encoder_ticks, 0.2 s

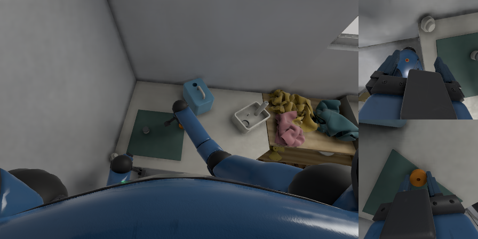R joints -27 16 69 -5 -84 77, 496 -28 39, 6 -7 -100, -77 -64 0, 42. L joints -3 -37 127 -18 -82 66, 244 275 102, 16 30 -94, 88 -47 0, 94. Torso joints 779. Camera 94 -1 904, 45 -1 -89, -2 -100 0
1743,2234,2830,1990,1094,2927,42,2011,1626,3491,1842,1118,2805,94,779

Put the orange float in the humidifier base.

1742,2226,2894,1990,1037,2923,38,2011,1627,3491,1842,1118,2805,94,779
